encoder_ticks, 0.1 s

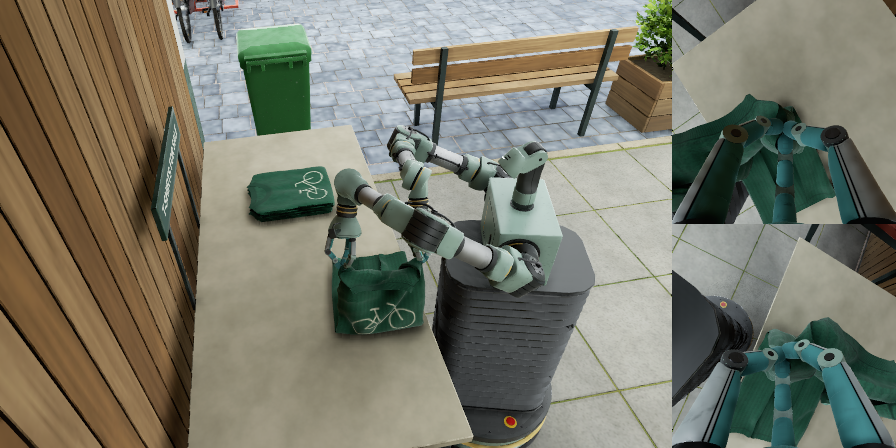R joints 112 7 -78 107 -87 79 -110, 315 157 1066, -12 49 -87, 98 20 -3, 0, tips 0 -5 142, 8 1 144, -7 2 143. L joints 130 16 -122 78 -113 125 16, 547 211 1074, 7 45 -89, 97 17 16, 0, tips 0 7 144, 9 -4 144, -7 -2 142. Torso joints 258. Base. Camera 406 1225 2117, 11 -75 -65, -99 -12 -4
3322,2127,1162,3262,1058,2948,797,0,0,-5,142,8,1,144,-7,2,143,3531,2234,657,2940,761,3466,2226,0,0,7,144,9,-4,144,-7,-2,142,258,0,0,2048

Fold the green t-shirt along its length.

3293,2172,1147,3318,1041,2932,803,22,0,12,130,-20,-11,121,19,-11,121,3498,2206,678,2939,759,3451,2271,21,0,-13,130,-19,11,121,18,10,122,258,0,0,2048
